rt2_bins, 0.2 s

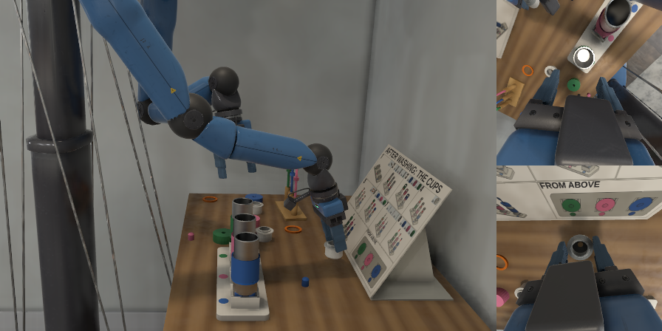R 588 28 74, 28 11 -95, 39 -92 1, 50. L 331 43 232, 21 -14 -97, -77 -63 -8, 73. Base. Camera 558 -1164 586, -16 95 -27, 98 17 3

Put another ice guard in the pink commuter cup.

0 128 128 128 128 128 128 149 128 128 128 128 128 128 57 128 128 128
